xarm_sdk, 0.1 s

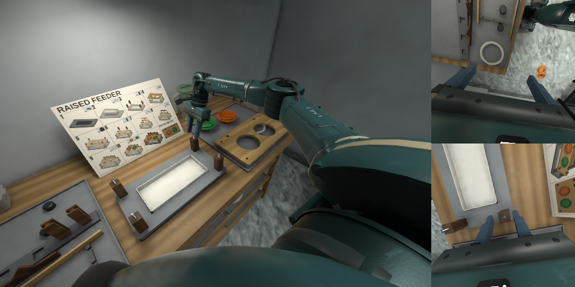R 591 -261 127, -6 32 -94, 99 17 0, 41. L 243 410 281, 1 0 -100, -98 -18 -1, 110. Base. Head -34 42. Camera 99 -46 539, 62 -41 -67, -56 -83 0
right.set_servo_cartesian([591.1, -260.7, 127.1, -179.7, -19.3, 99.6])
right.set_gripper_position(319)
left.set_servo_cartesian([242.9, 410.3, 281.0, -179.6, 0.0, -79.8])
left.set_gripper_position(850)
base.move(0.0, 0.0, 0.0)
head.move(-33.8, 42.0)

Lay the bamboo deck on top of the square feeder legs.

right.set_servo_cartesian([586.8, -276.9, 157.8, -178.8, -18.3, 94.5])
left.set_servo_cartesian([242.8, 410.2, 281.0, -179.6, 0.0, -79.8])
base.move(0.0, 0.1, 0.0)
